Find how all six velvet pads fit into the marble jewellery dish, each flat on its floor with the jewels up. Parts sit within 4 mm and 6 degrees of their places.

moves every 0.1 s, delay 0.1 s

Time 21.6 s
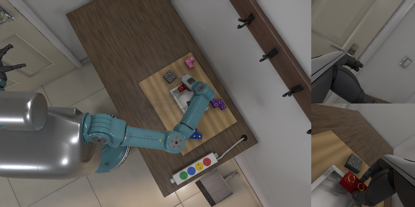C581 R537822328500600500446500584013t515527624i515565625m506545563e514761252 L330778354578513561561507421096t515512623i521394624m504394625e305795236

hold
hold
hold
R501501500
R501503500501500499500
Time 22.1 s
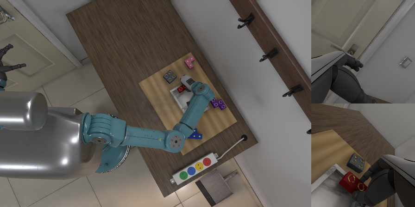C581 R537824328499600500446500584013t515527624i515565625m506545563e514762253 L330778354578513561561507421096t515512623i521394624m504394625e305795236

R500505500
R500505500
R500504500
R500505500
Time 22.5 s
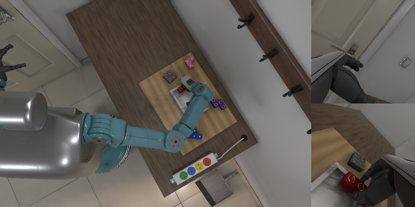C581 R537826328500600501446500584013t515527624i515565625m506545563e513763253 L330778354578513561561507421096t515512623i521394624m504394625e305795236

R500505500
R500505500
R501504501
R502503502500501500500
